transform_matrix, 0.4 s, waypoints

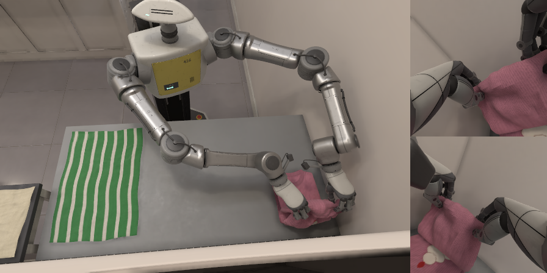R 841 202 972, 44 24 -87, 89 1 45, 6, tips 18 44 132, 26 66 136, 7 67 135, -12 62 132. L 885 339 972, 46 1 -89, -89 3 -46, 6, tips 18 -44 132, 24 -65 135, 6 -67 135, -11 -62 132. Base. Camera 805 -199 1844, -40 21 -89, 41 91 3
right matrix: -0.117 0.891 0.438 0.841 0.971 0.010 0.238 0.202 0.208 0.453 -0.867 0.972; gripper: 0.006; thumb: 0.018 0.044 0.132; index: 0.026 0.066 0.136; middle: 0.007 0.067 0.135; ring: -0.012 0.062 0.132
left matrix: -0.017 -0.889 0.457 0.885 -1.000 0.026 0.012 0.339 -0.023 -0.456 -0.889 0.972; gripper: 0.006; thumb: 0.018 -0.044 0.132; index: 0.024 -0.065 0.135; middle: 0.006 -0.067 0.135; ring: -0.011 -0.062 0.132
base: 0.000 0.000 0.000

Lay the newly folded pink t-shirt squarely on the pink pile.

right matrix: -0.047 0.888 0.458 0.769 0.978 -0.051 0.200 0.227 0.201 0.457 -0.866 0.915; gripper: 0.000; thumb: 0.021 0.072 0.118; index: 0.022 0.045 0.127; middle: 0.006 0.056 0.131; ring: -0.012 0.060 0.131
left matrix: -0.095 -0.882 0.461 0.811 -0.994 0.113 0.010 0.365 -0.061 -0.457 -0.888 0.914; gripper: 0.000; thumb: 0.021 -0.072 0.118; index: 0.022 -0.045 0.127; middle: 0.006 -0.056 0.131; ring: -0.011 -0.060 0.131
